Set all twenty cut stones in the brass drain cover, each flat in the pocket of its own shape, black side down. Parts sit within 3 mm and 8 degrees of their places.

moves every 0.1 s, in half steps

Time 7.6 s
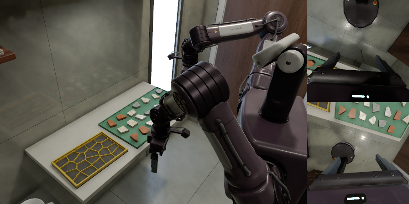C535 R544651499500600500531500595110e619571494 L512679417500600500469500405110e526562355

R503498496 L500498498
B502498498
L503500496 B506493492
R500500500 B511485484
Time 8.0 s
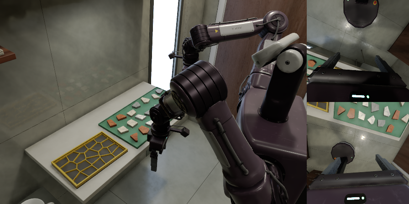C535 R545650501500600500532500595110e620571495 L512679420500600500468500405110e525563357

B517477475
B522470468
B526464461
B530458455
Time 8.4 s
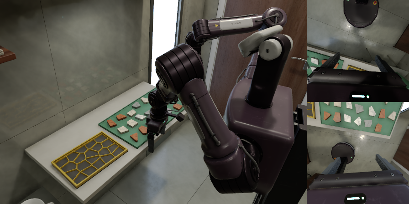C535 R552651524500600500542500591110e625570508 L510680446500600500458500409110e518563379

B534454450
B536450446
B537447443
L502498498 B538445441
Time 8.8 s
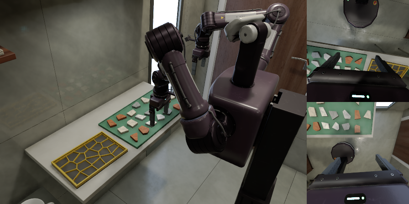C535 R568651556500600500557500582110e638571528 L514680487500600500443500418110e511563418

B539444441
B539444440
B538446442
B537449445
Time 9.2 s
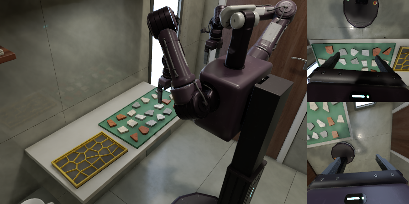C535 R593651588500600500570500571110e655571547 L527679530500600500429500429110e511562462

B534453449
B531457453
B527462459
B523468466
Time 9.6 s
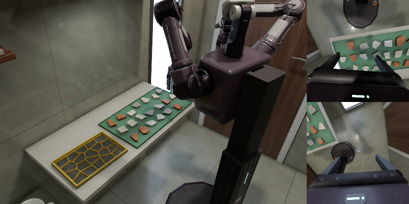C535 R614651609500600500579500561110e672571560 L541679560500600499420500439110e516562497

B518475473
B514482480
B508490488
hold
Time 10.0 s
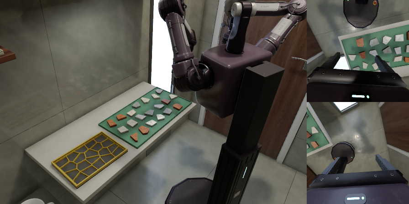C535 R623651616500600499583500556110e679571565 L548679571500600499417500444110e520562512

hold
hold
hold
hold
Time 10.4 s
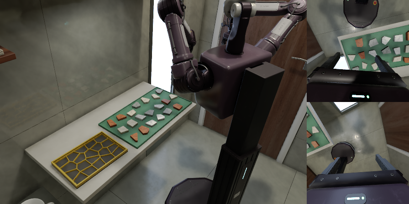C535 R622650615500600500582500557110e679571565 L547679569500600500417500444110e520562512

hold
hold
hold
L499504494500492500500
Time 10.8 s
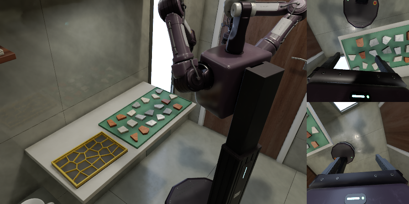C535 R623651615500600500583500556110e679571565 L547679570500600500418500443110e520562512

L499512496500482500460
L499520496500470500460
R500500500 L497528495500458500460
L497536495502444500500
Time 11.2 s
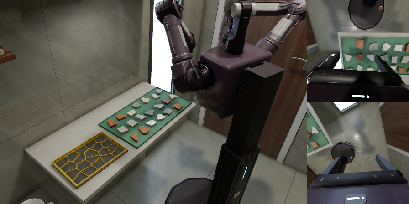C535 R623651616500600500583500556110e679571565 L547685570500600499436500423109e518566515

L497542493502434500500
L496546491502428500463
L496550491500426500500
L496550491500424500500
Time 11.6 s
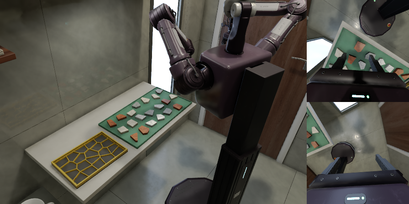C535 R623651615500600500583500556110e679571565 L546696569500600499486500401070e512574522

L495550493502424502500
L497550493502422502500e484544530
L497550493500424500500e485546526
L496548491500428500500
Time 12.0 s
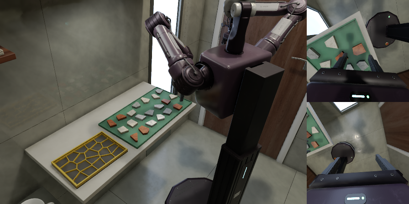C535 R623651616500600500583500556110e679571565 L545707568500600499543499410065e508584528

L495544493502430500500
L497538493502440500500
L497532493502450500500
L499524496502462500500
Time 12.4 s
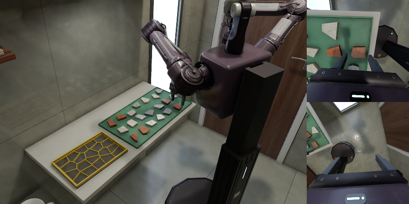C535 R623651616500600500583500556110e679571565 L545715567500600500577500436065e504593531

L499516496500474500500
L499508496500484500500
L500504498
L500502498500498500500
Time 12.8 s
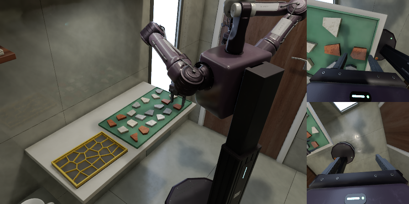C535 R623651615500600500583500556110e679571565 L545717567500600500583500444065e503596532

hold
L501498496
hold
hold
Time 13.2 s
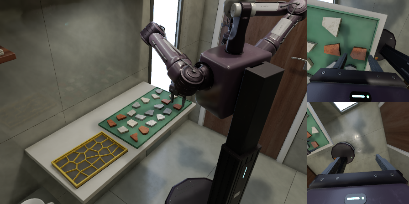C535 R623651616500600500583500556110e679571565 L545717567500600500583500445065e503596532

hold
L499498496
hold
L499498496
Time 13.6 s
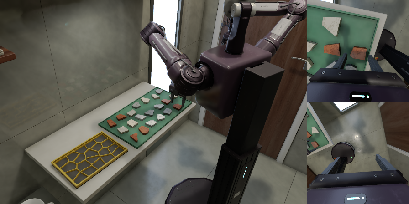C535 R623651616500600500583500556110e679571565 L545717566500600500583500445065e503596532

hold
hold
L499510496
L499522494500498500500
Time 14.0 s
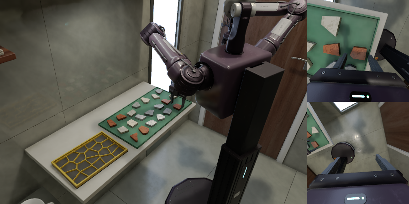C535 R623651615500600500583500556110e679571565 L545719566500600499583500445065e502597532

L499520494
L499512496
hold
L500500498502500500500
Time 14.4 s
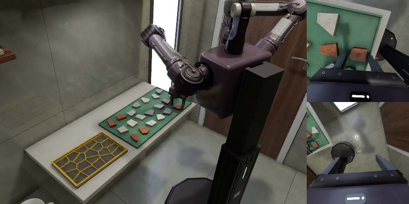C535 R623651616500600500583500556110e679571565 L545721566500600499584500445065e502599533

L500498498502500500480
hold
hold
hold
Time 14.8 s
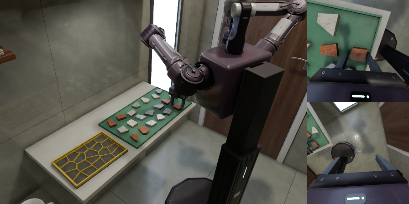C535 R623651616500600500583500556110e679571565 L545721566499600500584500445054e502599533

hold
hold
hold
hold
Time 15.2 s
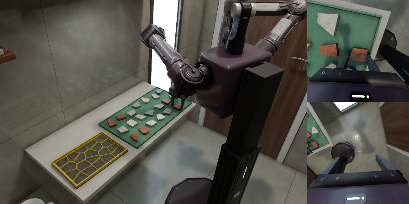C535 R623651616500600500583500556110e679571565 L545721566500600500584500445054e502599533

L498486498
L497472495
L490468488500496500500e493474484
L479470480500490500500
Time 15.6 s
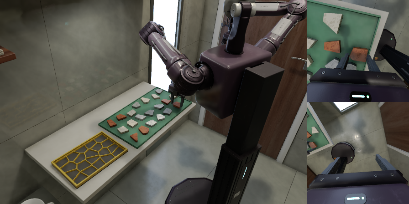C535 R623651616500600500583500556110e679571565 L543716564499600500585501447054e501595531

L465476467500484500500
L451484455500480500500
L436490440500472500500e436502440
L423492431500466500500e411526417
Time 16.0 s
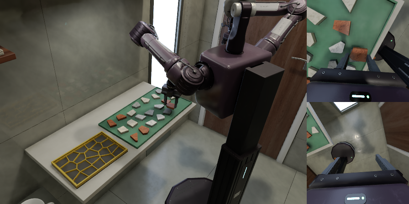C535 R623651616500600500583500556110e679571565 L531713554499600500593501464054e491593520

L418496422500464498500e399552393
L415498420500464500500e403570373
L411500419500462500500e424578360
L411500419498460502500e445566354
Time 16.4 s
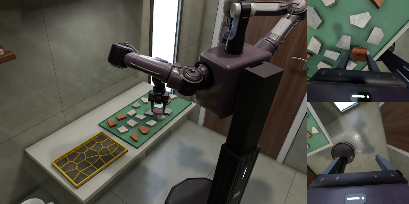C535 R622651615500600500583500556110e679571565 L512713537500600500600500492053e470606492

L411500419498462502500
L411500419500462500500
L413498421500460500500
L413498421500460502500
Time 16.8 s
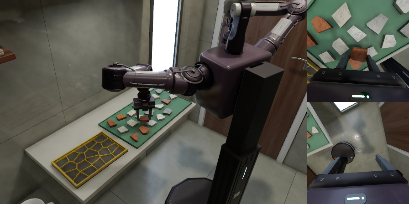C535 R623651615500600500583500556110e679571565 L492713520500600500598500521054e467615460

L413500421500462502500
L413500421500462500500
L413500421500462500500
L412502423500462502500
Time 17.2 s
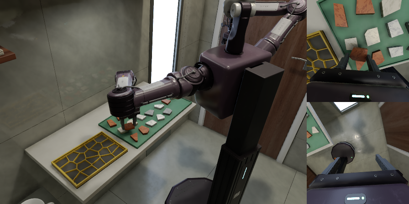C535 R622651615500600500583500556110e679571565 L473713502501600500587499549054e477625434

L414504424498462502500e536516446
L419506429498464502500e527500462
L432506439500470502500e519494475
L444508451500476502500e513498484
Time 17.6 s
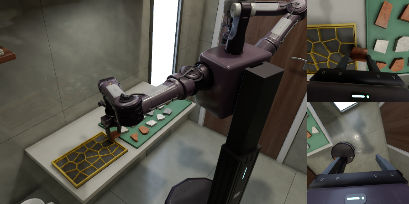C535 R622651615500600500583500556110e679570565 L456715488500600500573500569053e484627424

L458508462500480500500
L470504474500486500500
L484502485500492502500
L493500493
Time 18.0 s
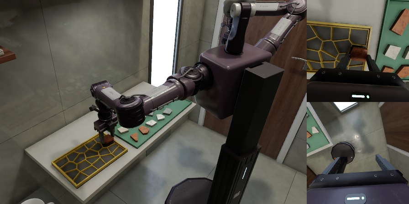C535 R622650615500600500583500556110e679571565 L450716483500600500566500575054e485627423

hold
hold
hold
hold
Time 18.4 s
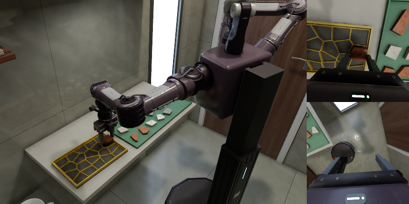C535 R622651615500600500583500556110e679571565 L450716483500600500566500575054e485627423

hold
L504498501
hold
L504498501
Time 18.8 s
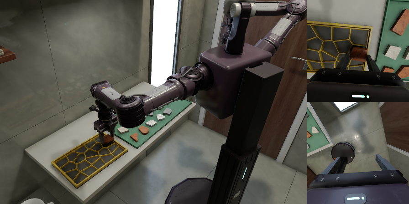C535 R622651615500600500583500556110e679571565 L450716483500600500566500575054e485627423

hold
hold
hold
hold
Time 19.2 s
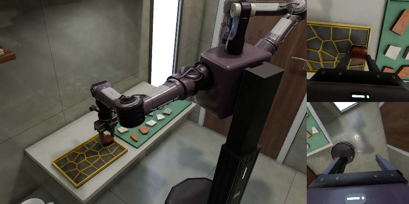C535 R622651615500600500583500556110e679571565 L450716483500600500566500575054e485627423

hold
hold
hold
L501500496500498500500
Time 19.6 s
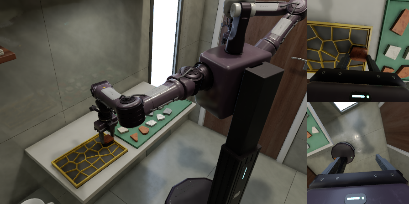C535 R622651615500600500583500556110e679571565 L450716483500600500566500575054e485627423

L499502492
L499508494
L501514496
L502514500
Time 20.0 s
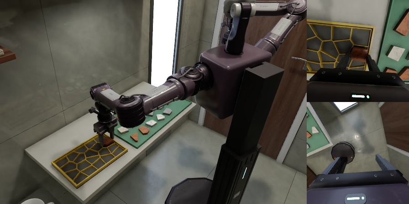C535 R622650615500600500583500556110e679571565 L449719482500600500565500576054e485627423

L502512500
L502508498
L502502498500500500510
L502500500500500500509
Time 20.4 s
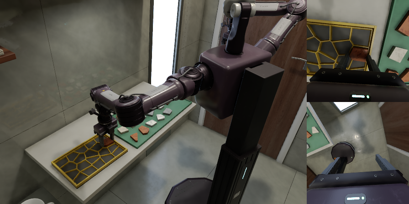C535 R622651615500600500583500556110e679571565 L449721482500600499565500576054e485627423

hold
hold
hold
hold
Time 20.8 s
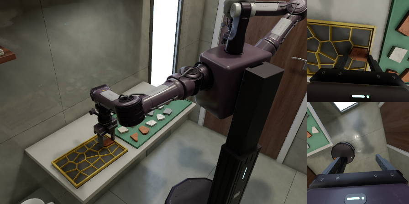C535 R622651615500600500583500556110e679571565 L449721482500600499565500576062e485627423

hold
L502498498
hold
hold
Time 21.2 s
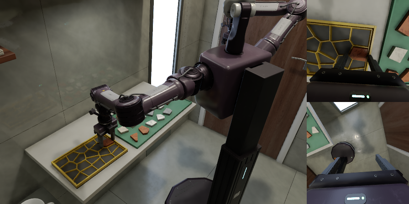C535 R622651615500600500583500556110e679571565 L449721482500600499565500576063e485627423

L502484498
L504472501502500500495
L511472506502498500500
L522480514
